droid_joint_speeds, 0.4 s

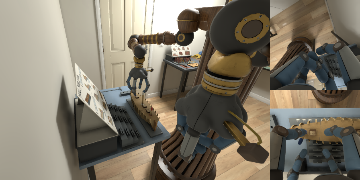R joints 64 81 -100 140 76 -90 32, 446 -227 174, 0 0 -100, 71 70 0, 80, tips 0 -50 179, 50 0 179, 0 50 179, -50 0 179. L joints 73 93 -79 115 98 -99 -117, 581 411 357, -1 0 -100, 94 35 -1, 5, tips 0 18 169, -25 0 113, -1 -7 177, 15 0 151. Torso joints 382. Base. Camera 812 544 645, -36 -80 -49, -92 39 4

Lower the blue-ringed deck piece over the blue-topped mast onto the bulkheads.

[-0.24, 0.19, 0.55, -0.05, 0.53, -0.20, 0.27, 0.59, 0.000, 0.000, 0.000, 0.000, 0.000, 0.000, 0.000, 0.000, 0.000, 0.000, 0.000, 0.000, 0.00, 0.00, 0.00, 0.00, 0.00, 0.00, 0.00, 0.97, 0.000, 0.002, -0.001, 0.000, 0.000, 0.000, 0.000, 0.000, 0.000, 0.000, 0.000, 0.000, 0.001, 0.000, 0.000, 0.000]
